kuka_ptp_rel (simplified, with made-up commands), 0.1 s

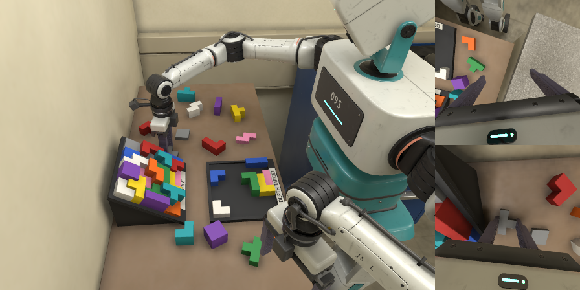R joints 80 40 -86 76 83 -85 -128, 550 -268 14, 0 0 -100, -29 -96 0, 46. L joints 96 72 -85 132 98 -97 80, 329 282 138, 0 0 -100, -34 94 0, 128. Torso joints 382. Base. Camera 526 560 778, -13 -73 -67, -99 17 1

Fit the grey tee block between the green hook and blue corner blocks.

R: PTP_REL {A1 0.96, A2 0.33, A3 0.56, A4 0.98, A5 0.45, A6 -1.40, A7 0.56}
R: GRIP(38.5)
